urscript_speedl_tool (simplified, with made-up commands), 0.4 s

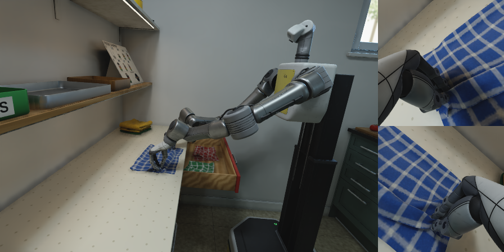R -80 491 1268, 11 99 0, -99 11 9, 0, tips 17 41 134, 25 54 136, 7 53 135, -11 51 132. L -119 491 986, 10 100 -1, 99 -10 -9, 0, tips 17 -43 134, 26 -56 135, 6 -55 135, -11 -51 132. Base. Camera 1313, 2 26 97, 100 -7 0

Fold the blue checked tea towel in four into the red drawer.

right: speedl(in_tool([-0.001, 0.006, -0.003, -0.13, 0.01, 0.00]), a=5)
right: rq_move(185)
right: set_thumb([-0.008, -0.056, 0.011])
right: set_index([0.005, 0.071, 0.009])
right: set_middle([0.001, 0.056, 0.007])
right: set_ring([0.000, 0.052, 0.000])
left: speedl(in_tool([0.001, -0.007, -0.004, 0.11, 0.00, 0.00]), a=5)
left: rq_move(186)
left: set_thumb([-0.005, 0.058, 0.010])
left: set_index([0.003, -0.061, 0.008])
left: set_middle([0.001, -0.050, 0.002])
left: set_ring([0.000, -0.053, 0.000])
set_base([0.000, 0.000, 0.000])
